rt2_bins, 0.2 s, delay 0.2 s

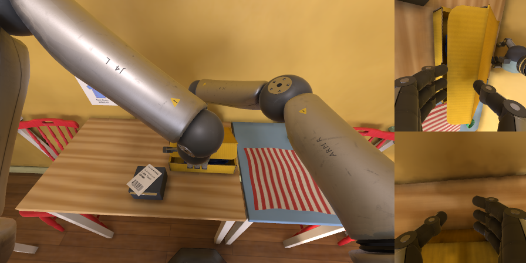R 751 11 75, 47 1 -89, -1 -100 -1, 40, tips 0 -30 145, 23 27 147, 0 28 146, -23 28 146. L 458 7 199, 56 -1 -83, 83 -2 56, 40, tips 0 30 145, 23 -28 146, 0 -28 147, -23 -28 147. Base. Head 2 46. Camera 136 2 633, 69 2 -72, 3 -100 0

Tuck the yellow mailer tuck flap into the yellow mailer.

0 128 128 128 128 128 128 172 128 128 128 128 128 128 128 128 128 128 128 128 128 128 128 128 128 130 174 128 128 128 128 128 128 128 128 128 128 128 128 128 128 128 128 128
